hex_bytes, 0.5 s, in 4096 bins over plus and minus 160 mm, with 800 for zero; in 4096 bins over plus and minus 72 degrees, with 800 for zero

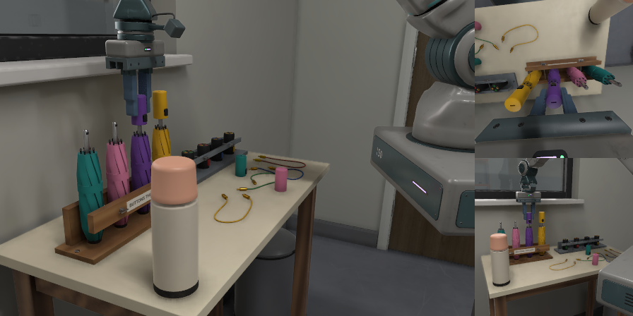R -180 140 778, -1 100 1, -42 0 -91, 27. Base. Camera 1062, 1 29 96, 100 -2 0

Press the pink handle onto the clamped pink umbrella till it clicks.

8527F27DF7FE7FB7B9876800800800
